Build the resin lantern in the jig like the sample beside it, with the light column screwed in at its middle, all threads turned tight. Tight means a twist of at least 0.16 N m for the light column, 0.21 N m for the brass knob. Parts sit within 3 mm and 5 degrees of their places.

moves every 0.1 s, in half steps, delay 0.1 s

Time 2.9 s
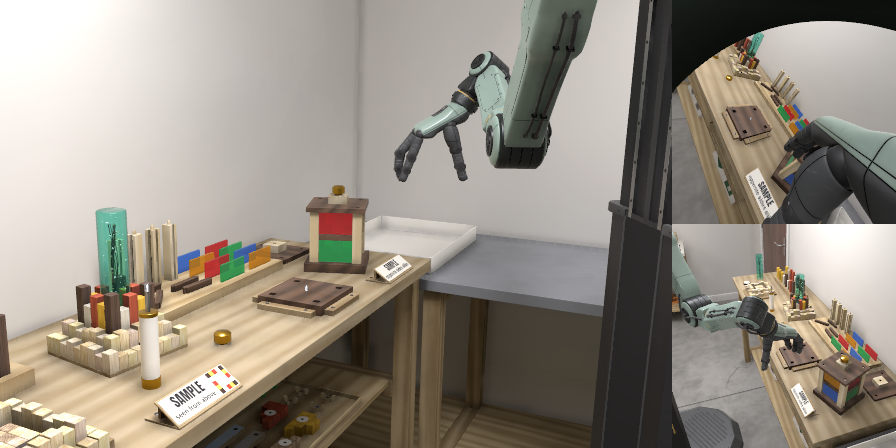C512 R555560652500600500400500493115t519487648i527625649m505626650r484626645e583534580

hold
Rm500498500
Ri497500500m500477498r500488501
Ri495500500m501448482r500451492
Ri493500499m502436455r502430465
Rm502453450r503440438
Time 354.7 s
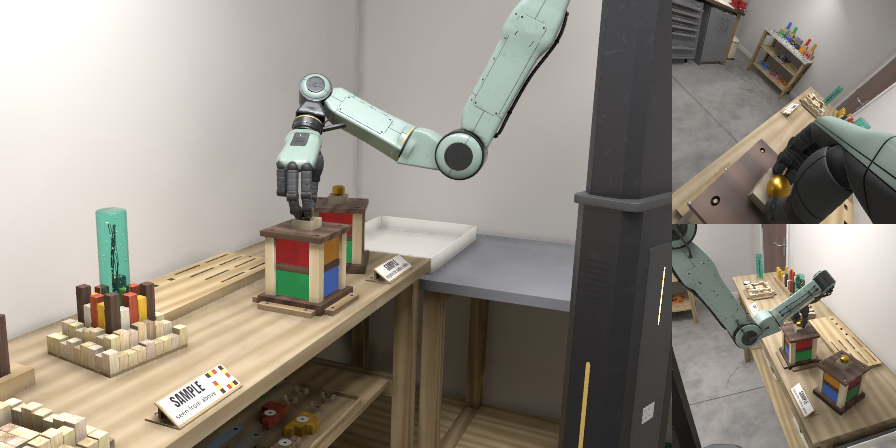C512 R484573613500600500472500404027t519525649i531572650m509572650r487548579e565545621

Rt500506499i500499499m500497499
Rt501510499i499498499m499494499r500500498
Rt501513498i499497498m499493498r500500496
R500500500500508500500t501509499i499497499m500495498
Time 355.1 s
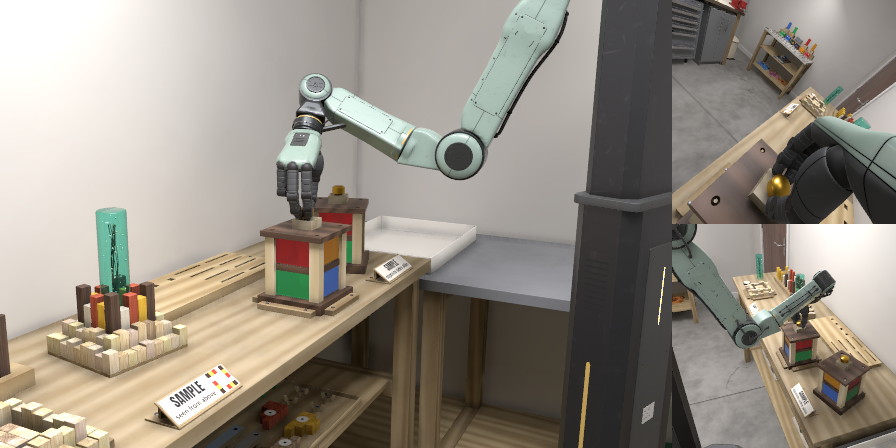C512 R484573613500600500472500404024t520528649i531572650m508571650r487548578e565545621

R500500500500524500500r500500496
R498500500500546500500r500500497
R498500502500568500500i499496499r500500497
R498500502500578502500t501510498m499495498r500501497
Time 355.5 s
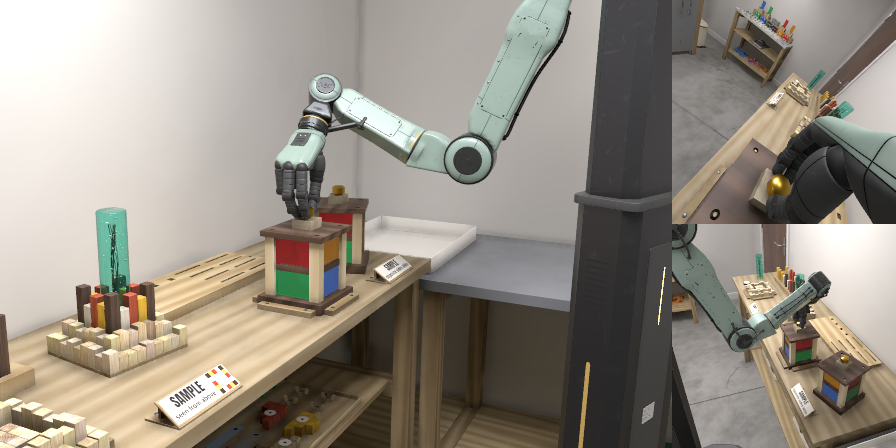C512 R484573614501600500441500419025t519528649i531572650m509571650r487548573e573548618

R498500502500580502500t501511498i499495499m499494498r500501497
R498500502500578502500i499495498r500501497
R498500502500576502500r500501497
R498500502502574500500m500494497
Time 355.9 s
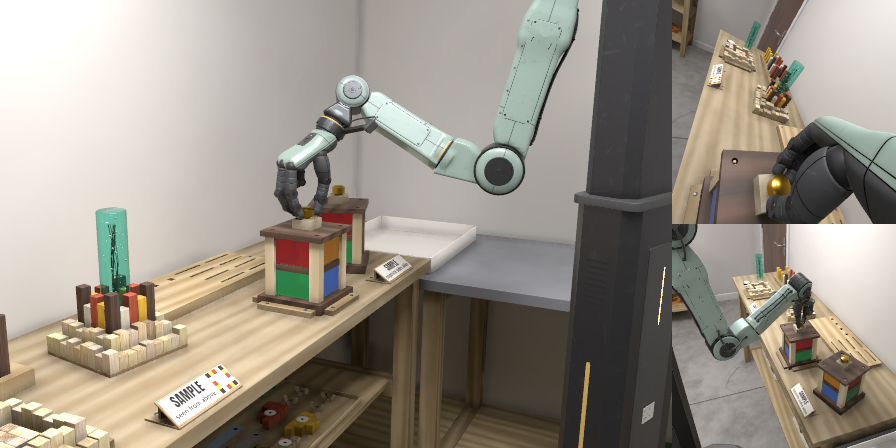C512 R483573614500600500406500467024t519528649i530572650m508571650r487550569e586552612

R500500502502570500500r500501498
R501500504502568502500
R501500504500568502500
R500500502500568500500
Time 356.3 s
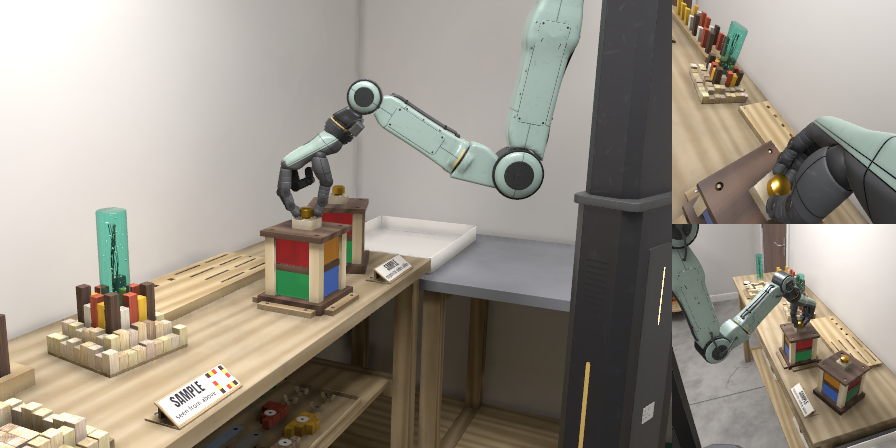C512 R483573615500600500402500520024t519528649i530572650m508571650r487551567e592553609

R500500502502570500500
R500500502502572500500
R502500502502572500500
R502500502502576500500
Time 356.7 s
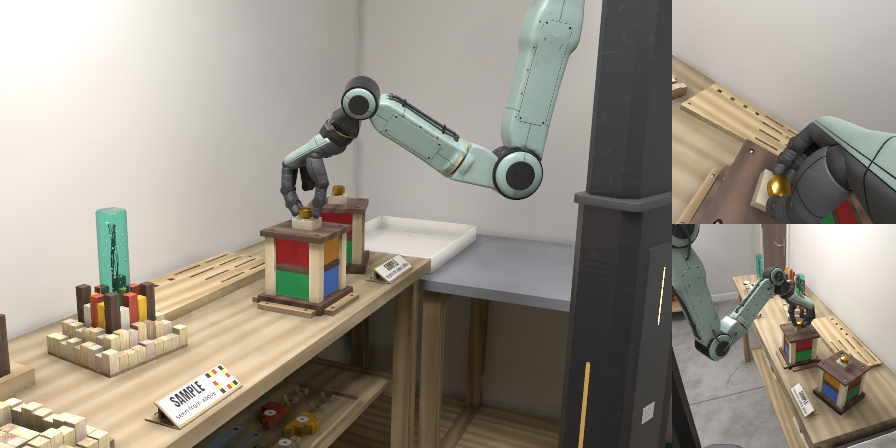C512 R484574616500600500427500568024t519528649i530572650m508571650r487551567e587552607

R502500502500580500500
R502500502500570500500
R502500502502554498500
R500500502500532498500
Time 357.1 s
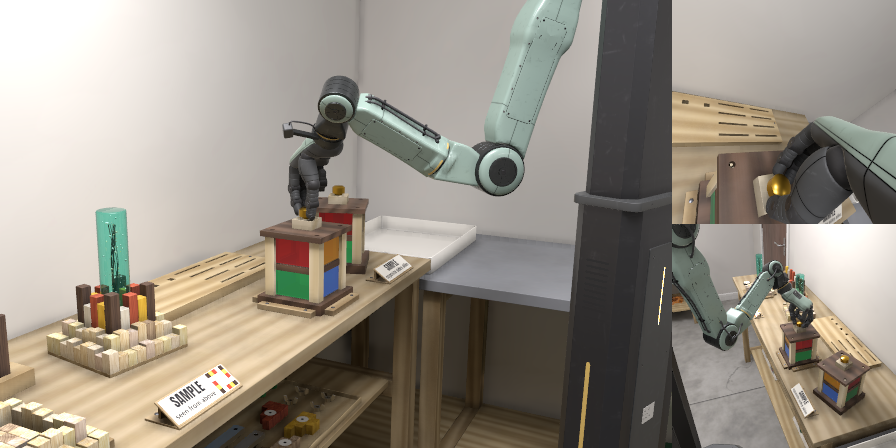C512 R484574616499600501471499596024t519528649i530572650m508571650r487551567e576549603

R500500500
Rt502510498i500496499r500501500
Rt502508498i500497499m499495498
Rt501507499m499496499
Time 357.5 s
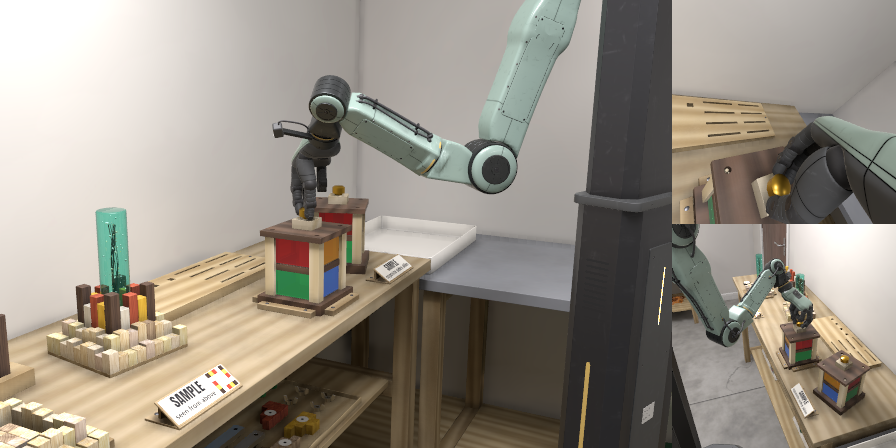C512 R484574616500600500476500597024t519528649i531572650m508571650r486551567e574549603

Rt500503500i499499500m500498500
R500500500500498500500t499500500i499500500m501500500r500499500
Ri500501500m501501500
R500500500500496500500t500499500
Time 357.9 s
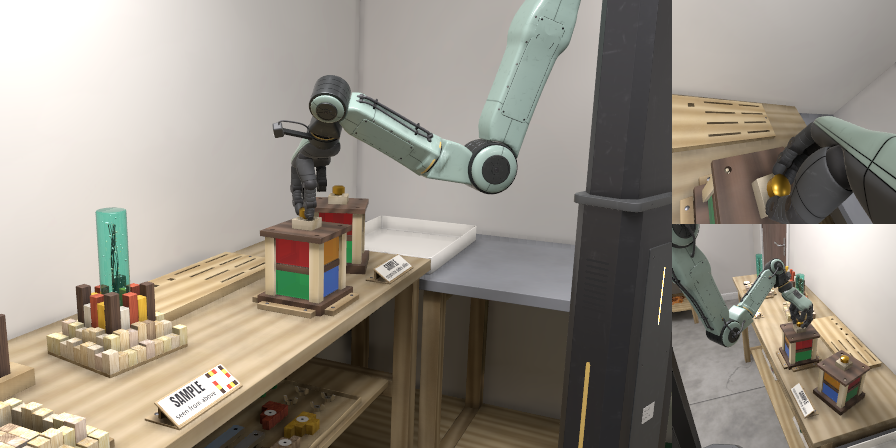C512 R484573616500600500475500597027t519526649i530573650m509572651r487551567e574549603

R500500500500486500500i500501500m500501500
R498500500500470500500t500498500i500502500m500502499
R498500498500452500500t500495500i500507500m500507499r500500502
R498500498500434500500t500493500i500513500m499515499r500499506
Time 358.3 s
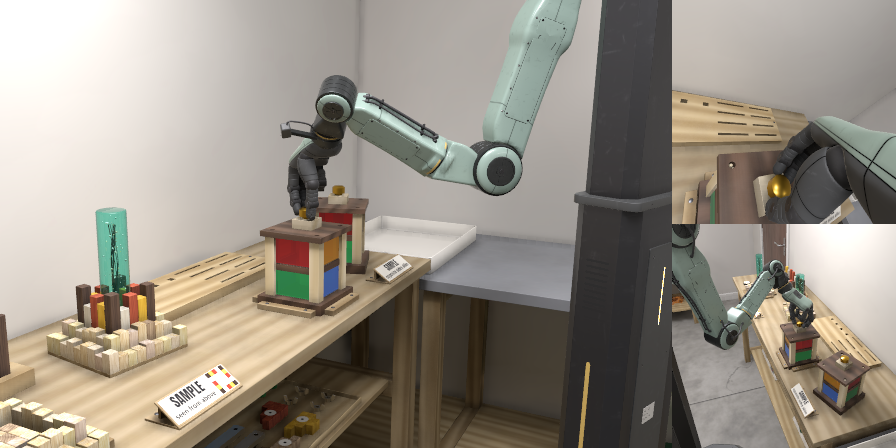C512 R484574616500600500454500589032t519524649i531575650m509575650r487550568e580550604

R498500498500426500500t501495500i500512500m499514500r500498509
R500500498498424500500t501499500m500508500r500498508
R500500498498426502500t501502500r500499506
R500500498498428502500t500503500
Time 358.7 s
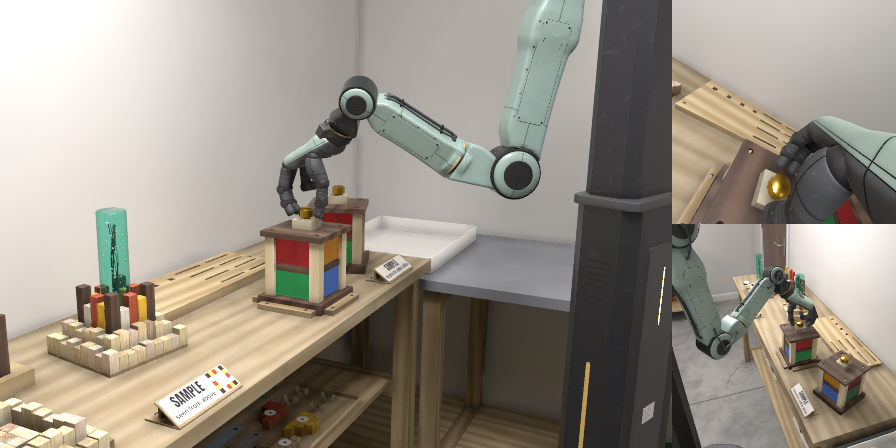C512 R484574615501600500413501549048t520520649i531587650m508588650r487548578e590552608

R499500496500430500500t500503500r500500502
R499498496500432500500t500503500
R500500498498432500500
R500500498498432500500
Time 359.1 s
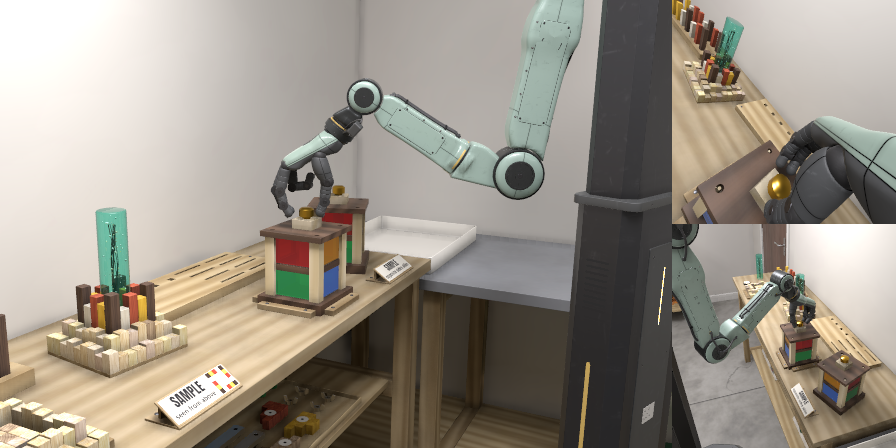C512 R483573615501600501400501497045t520524649i531587650m509588650r487548579e590553610

R500500498498430500500
R502500498498428500500
R502500498498426500500
R502500500500426498500
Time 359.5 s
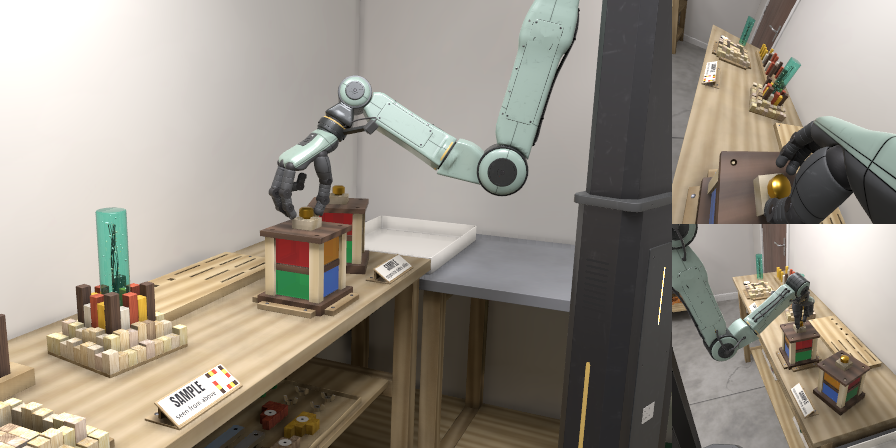C512 R484573614499600500417500445044t520524649i531587650m509588650r487548579e582551614

R502500500500426498500
R502500498500438498500
R502500500500456498500
R502500500500476498500
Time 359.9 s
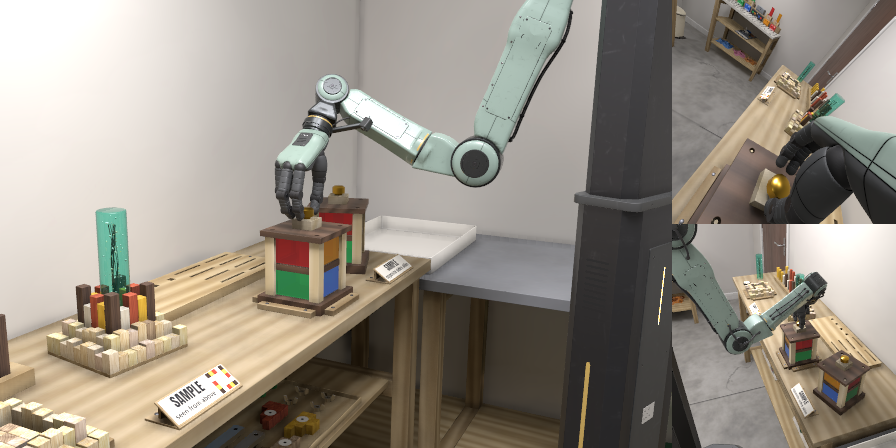C512 R484573614500600501451500413044t520524649i531587650m509588650r487548579e571547619

R502500500500492498500
hold
hold
Rt500502500i500499500m500499500
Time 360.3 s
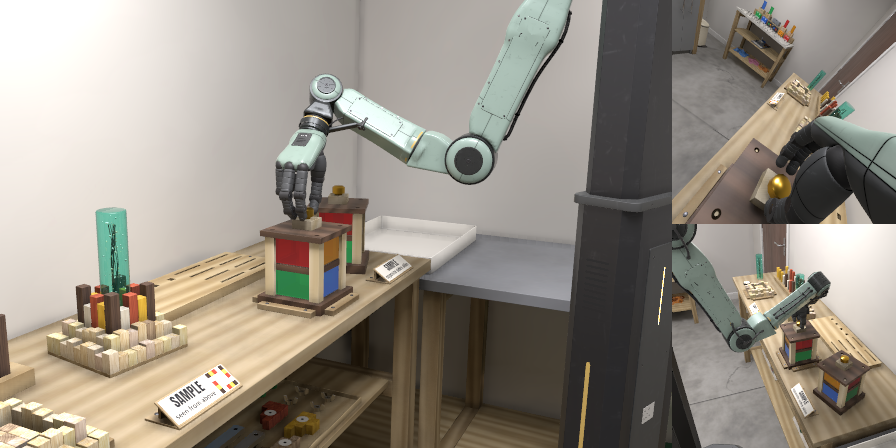C512 R484574614500600500454500411044t520524649i531587650m509588650r487548579e570547619

Rt500505500i500496500m500495500
Rt500505500
Rt500505500i500496500m500495500
Rt499500500i500496500m500495500
Ri500496500m500495500
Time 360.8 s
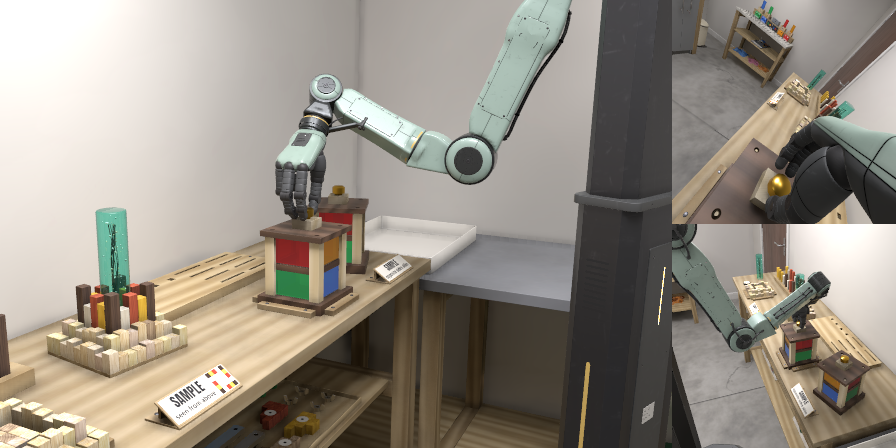C512 R484574614500600500454500411036t520528649i531583650m509582650r487548579e570547619

Ri500496500m500495500
Ri500496500m500495500
Ri500496500m500495500
Ri500495500m500495500
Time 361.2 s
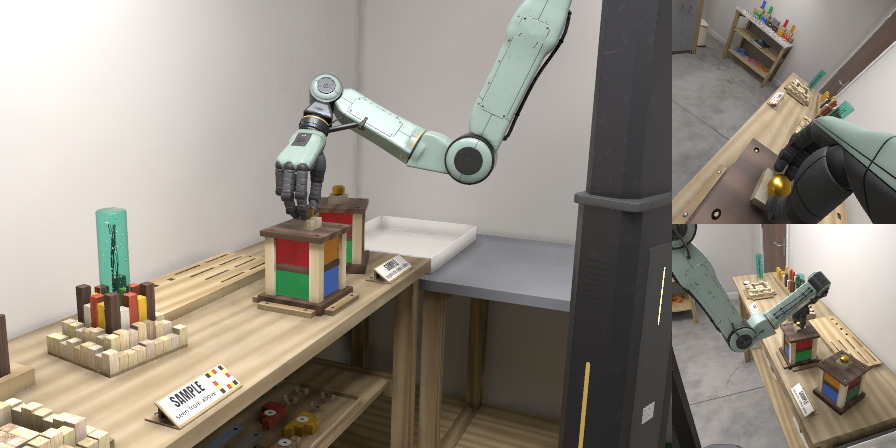C512 R484574614500600500454500411031t519526649i531578650m509576650r487548579e570547619

Ri500495500m500495500
Ri500495500m499500500
Ri500495500
Ri500495500m500501500
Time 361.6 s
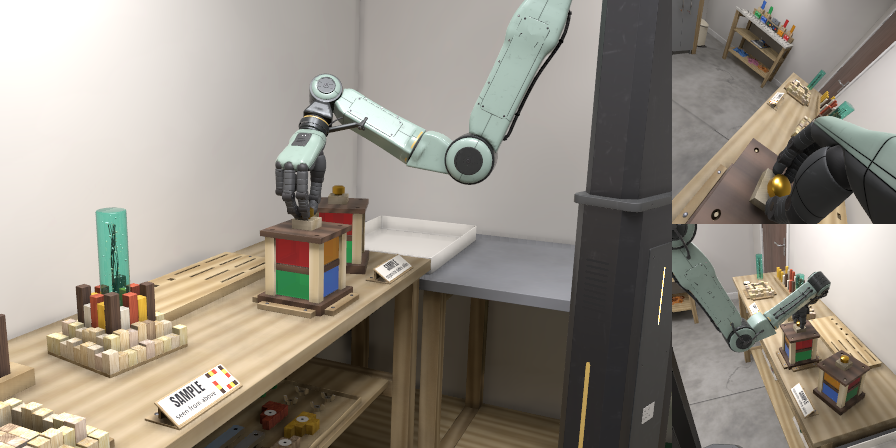C512 R484573613500600500454500411027t519526649i531572650m508573650r487548579e570547619

Rt500507499i500499499m500497499
Rt501511498i499498499m500495499r500501497
R500500502500502500500t501513497i499497498m500495498r500500496
R498500500500516500500t501510499m500496499
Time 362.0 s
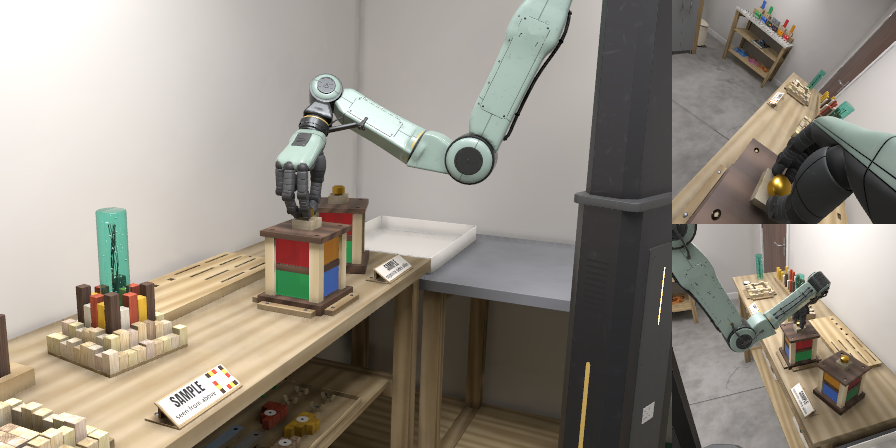C512 R484574614500600500454500411025t519528649i531572650m508572650r487549578e570547619

R498500500500532500500r500500497
R498500500500552500500t500509499r500500497
R496500501500570500500r500500497
R497500503500576502500t501510498m500495498r500501497
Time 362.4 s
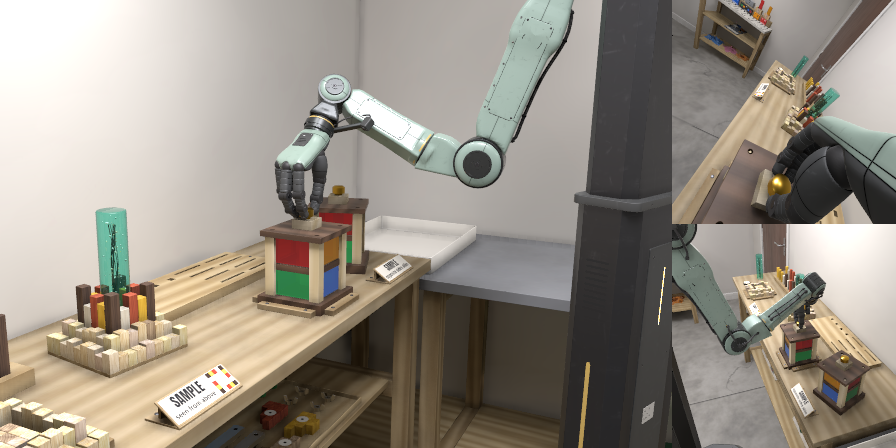C512 R484574614501600500428501430024t519528649i531572650m508572650r487549574e579550616

R498500502500574502500t501511498i499495499r500501497
R498500502500572502500t501512497r500501497
R498500502500570500500m499494497r500501497
R499500504502568500500i499495498
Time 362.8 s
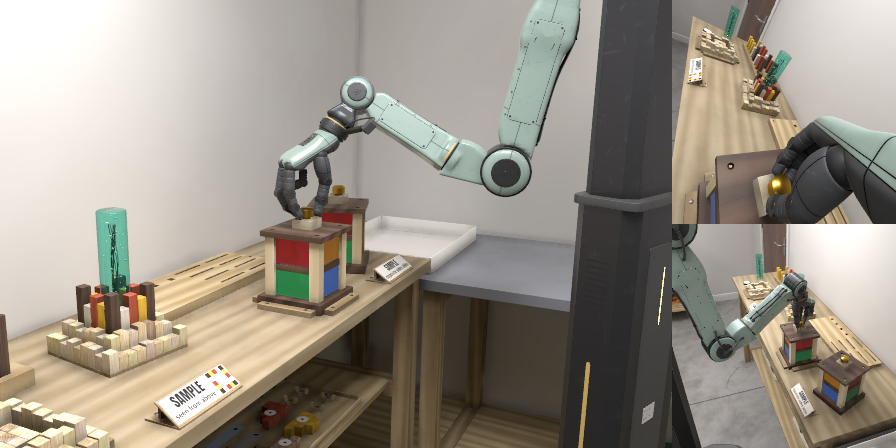C512 R484574614501600500402500480024t519529649i531572650m509572650r487550570e589552611

R499500504502558502500r500501498
R498500502500544502500
R498500502500524500500
R500498502500508500500
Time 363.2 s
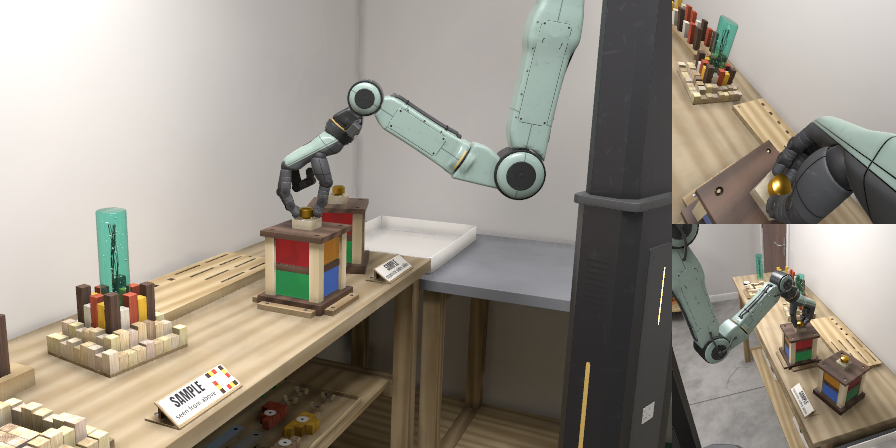C512 R483574615500600500402500520024t519528649i531571650m508572650r487551568e592553609

Rt502511498i499496499m500495498r500501500
Rt502512498
Rt502514497i499494498m500494497
Rt503523495i498490497m499490496r500500501
Rt503529491i498487495m499487494
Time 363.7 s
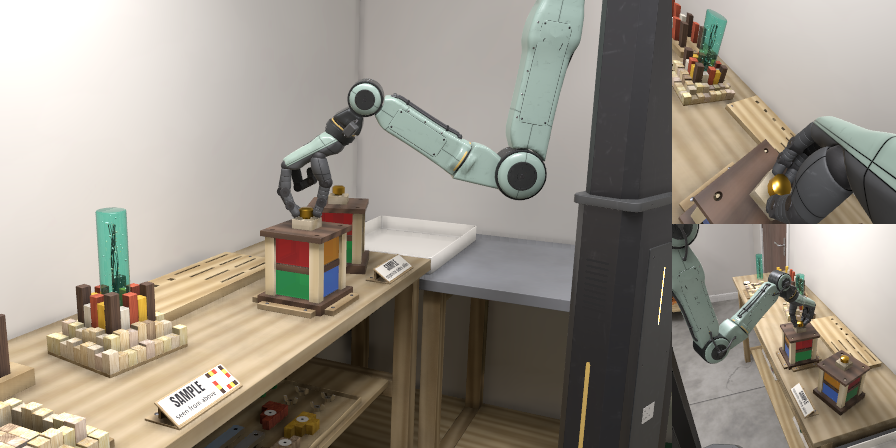C512 R483574615500600500402500521024t519529649i531571650m508572650r486552568e592553609

R498500502500504500500t503527493i498488496m499488495
R498500502500510500500t503529491i498487495m500487494r500500499
R498500502500518500500
R498500502500524500500
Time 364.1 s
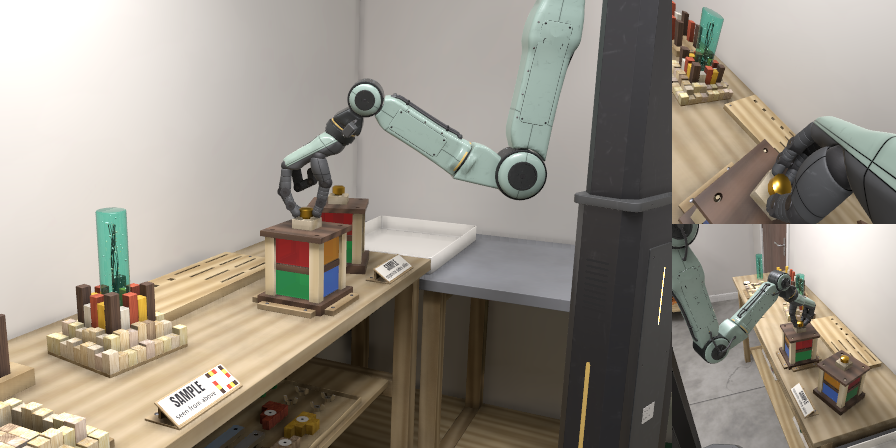C512 R483574615500600500404500526022t519529649i531570650m508571650r487552568e592553609

R498500502502528500500
R498500502502530500500
R498500502500532500500
R499500504500532500500
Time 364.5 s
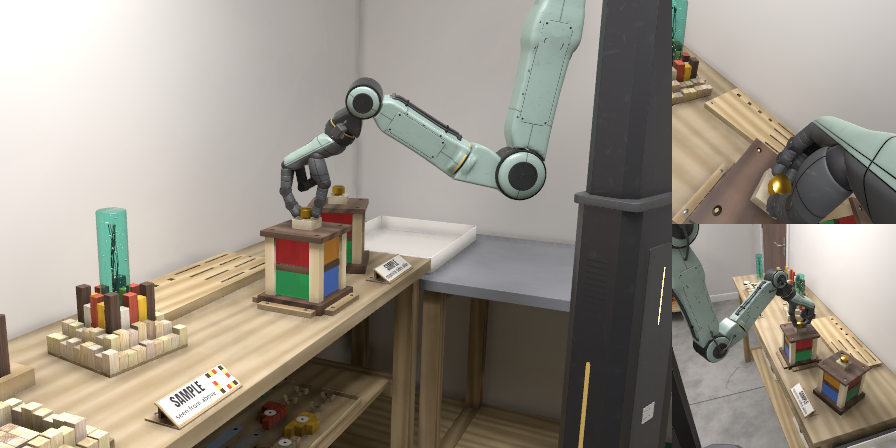C512 R484574615500600500411500547022t519529649i532570649m509572650r487552567e590552608

R501500504500532500500
R501500504500532500500
R501500504500532498500
R501500504500532498500
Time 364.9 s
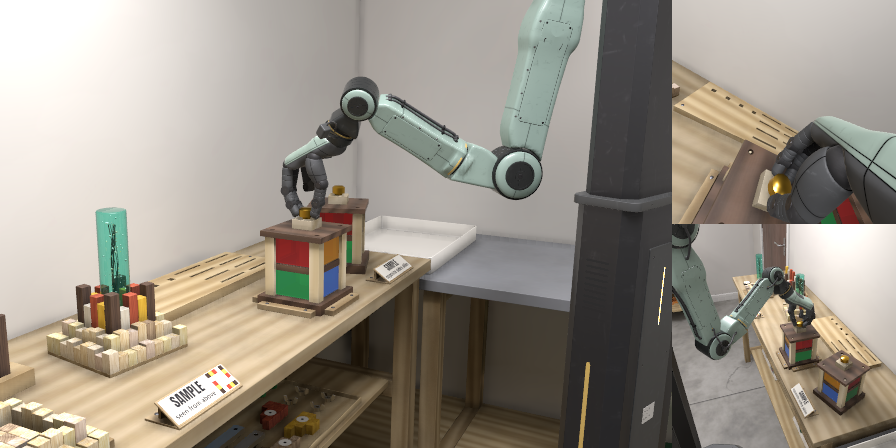C512 R484574615500600499425500566022t519529649i532570649m509572650r487552567e587552607

R501500504502532500500t505529492
R501500504502532500500
R501500504500530498500
R501500504500528498500
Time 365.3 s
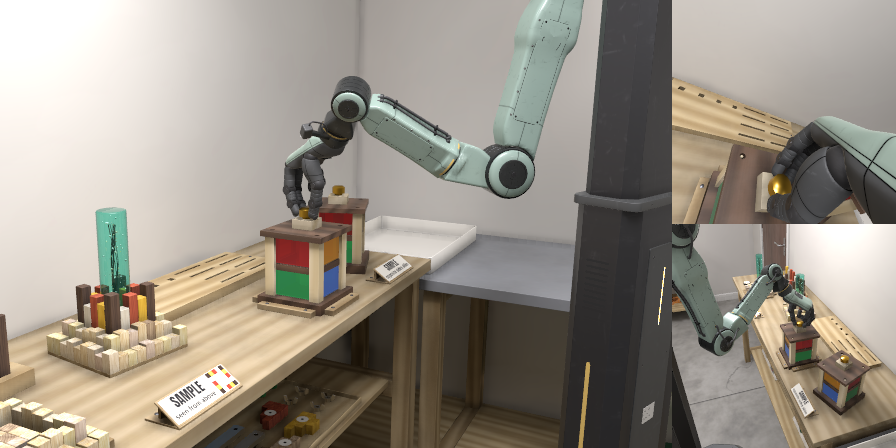C512 R484574616500600500443500582022t518529649i532570649m509572650r487552567e582551605

R501500504500522500500
R500500502500516500500
hold
R500500502502504498500t507530492
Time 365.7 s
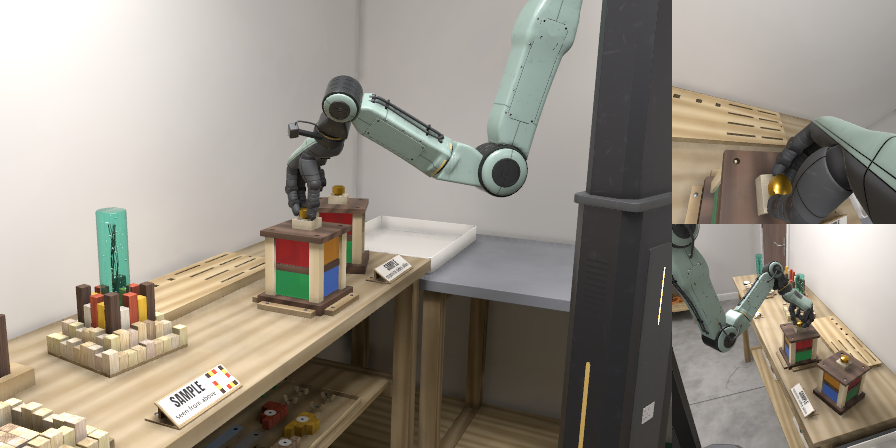C512 R484574616500600499455500590022t518529649i532570649m509572650r487552567e579550604

hold
hold
R501500504500500500500t504517496i498494498m499492497
R501500504500498500500t500501500i500499500m500499500
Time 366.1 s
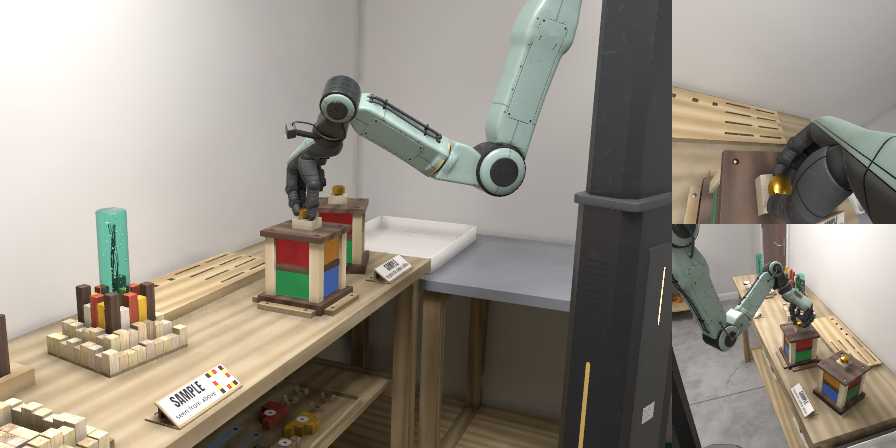C512 R484574616500600500456500590022t518529649i532570649m509572650r487552567e579550604

R500502502500498500500t500499500i500501500m500501500
R500502502500496500500
R500500502500486500500t500500499i500501500m500501500
R500500500500472500500i500501500m500501500
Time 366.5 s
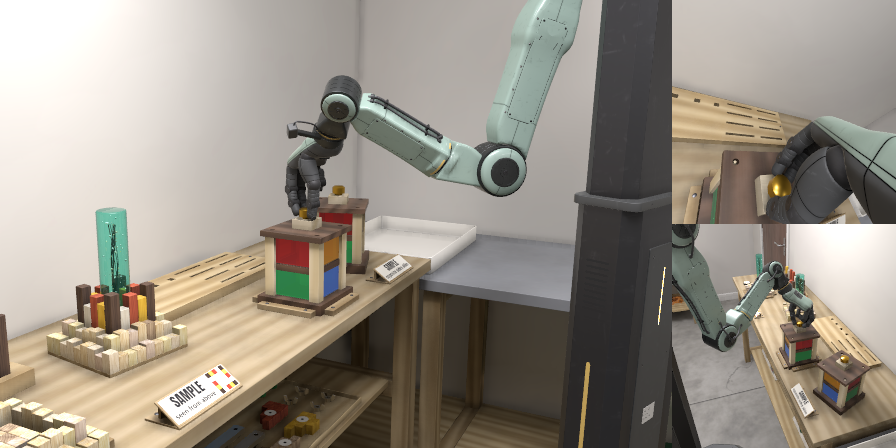C512 R484574616500600500453500588027t518526649i532571649m509573650r487552567e580551605

R500500500500456500500t500497500i500505500m500505500
R500498498500444500500t500496500i500512500m500511500r500498505
R500498498500436500500t501493500i499514501m500513500r500499506
R500500498498430502500t501497500i499511501r500499506
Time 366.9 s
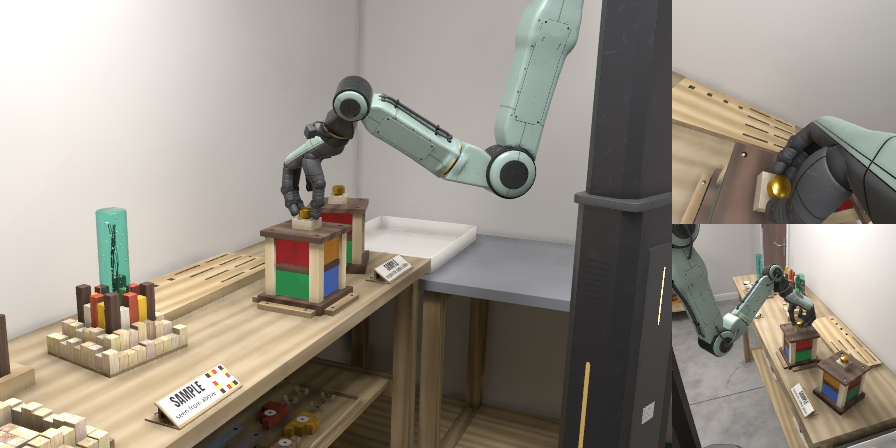C512 R483573616501600500424500565038t518523649i532579650m509581650r487550570e588552607

R499500496498432502500t501501500r500499507
R499500496498438500500t500504500i500502500
R500500498498448500500r500499505
R500500500500462502500t500502500
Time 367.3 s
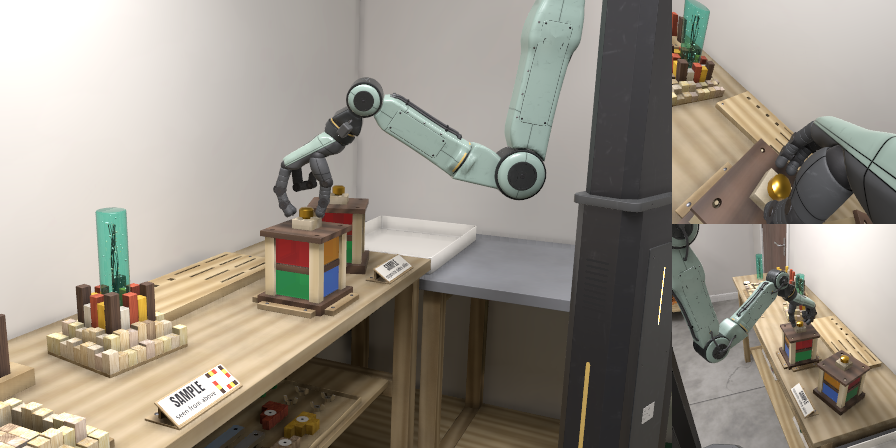C512 R483573615500600500402500521045t519523649i531587650m509587650r487549578e591553609

R500500500500480502500
R500500500498494500500
hold
hold
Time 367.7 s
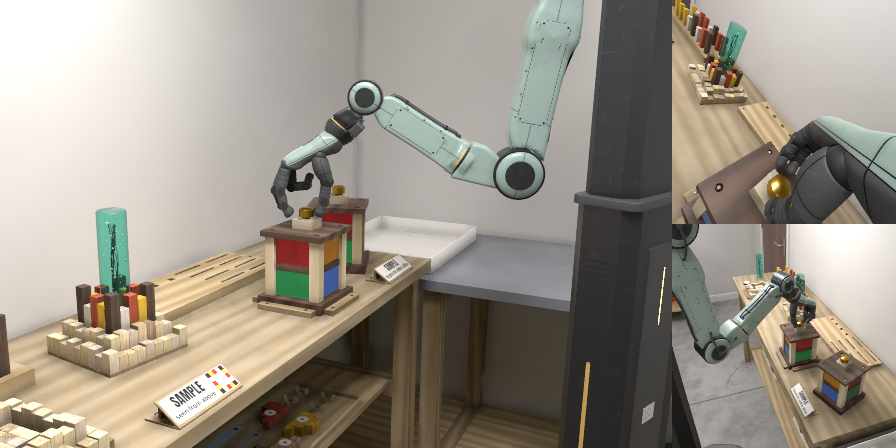C512 R483573615500600500400500507044t519524649i531587650m509587650r487549580e591553610

Rt500503500i500496500m500497500
Rt500505500i500494500m500494500
Rt500505500i500494500
Rt500499500i500494500m500494500
Rt500499500i500494500m500494500
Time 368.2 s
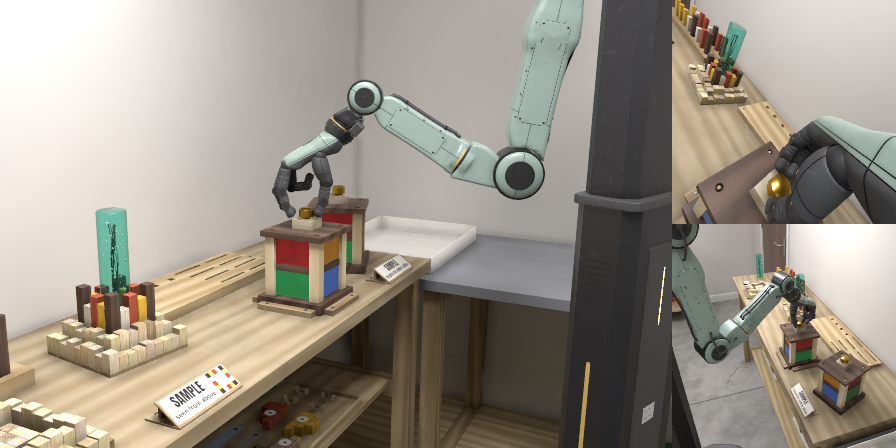C512 R483573615500600499400500508036t519527649i531581650m509582650r487549580e591553610

Ri500494500m500494500
Ri500493500m500494500
Ri500493500m500494500
Ri500493500m500494500
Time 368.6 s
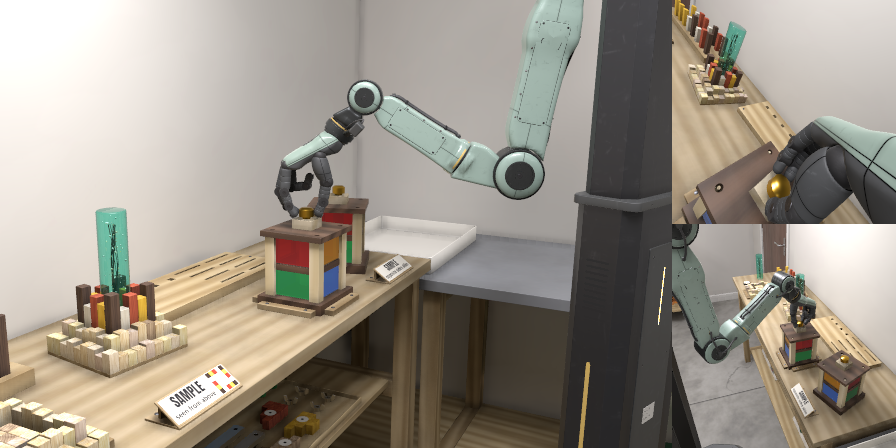C512 R483574615500600499400500508029t519525649i531573650m509574650r487549580e591553610

Ri500493500m500494500
Rt500507499i499497499m499498499
Rt501518497i498493497m499494497r500500497
Rt502528493i497489495m499490494r500500496
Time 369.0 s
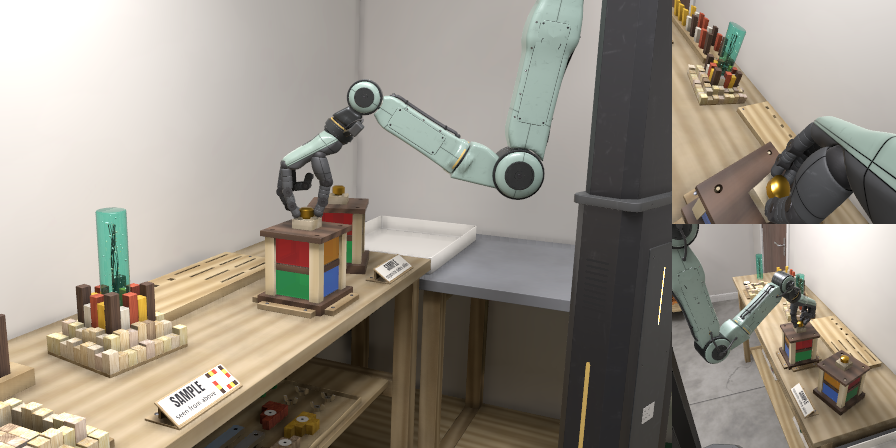C512 R483573615500600499400500508025t519526649i531570651m508571650r487549580e591553610

Rt503530491i497486494m499488493
R500498500500502500500t503531491i497483494m499486493r500500497
R500498502500506500500r500500497
R500500502500512500500r500500497
